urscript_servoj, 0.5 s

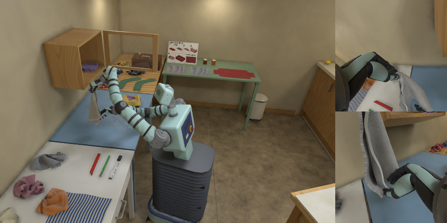R joints 78 13 -35 94 39 -109 149, 643 72 200, 51 63 -59, 78 -62 1, 24, tips 12 21 104, 17 57 105, 4 58 105. L joints 131 28 -64 46 102 -138 147, 672 84 421, 37 -6 -93, -52 -84 -15, 0, tips 13 -31 106, 18 -43 106, 7 -44 106. Torso joints 150. Base. Camera -306 1325 1227, 26 -80 -54, -94 -34 5
servoj([1.3592, 0.2232, -0.6085, 1.6475, 0.6877, -1.8966, 2.5976]) # right
rq_move(180) # right
set_thumb([0.012, 0.021, 0.104]) # right
set_index([0.017, 0.057, 0.105]) # right
set_middle([0.004, 0.058, 0.105]) # right
servoj([2.2941, 0.4968, -1.1097, 0.8050, 1.7835, -2.4127, 2.5677]) # left
rq_move(255) # left
set_thumb([0.013, -0.031, 0.106]) # left
set_index([0.018, -0.043, 0.106]) # left
set_middle([0.007, -0.044, 0.106]) # left
set_torso([0.150])
set_base([0.000, 0.000, 0.0000])

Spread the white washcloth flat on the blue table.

servoj([1.3691, 0.2036, -0.6137, 1.6300, 0.6778, -1.8986, 2.6041]) # right
rq_move(179) # right
set_thumb([0.012, 0.021, 0.105]) # right
set_middle([0.003, 0.058, 0.105]) # right
set_thumb([0.016, -0.063, 0.090]) # left
set_index([0.016, -0.023, 0.096]) # left
set_middle([0.004, -0.032, 0.100]) # left
set_base([0.000, 0.000, -0.0006])
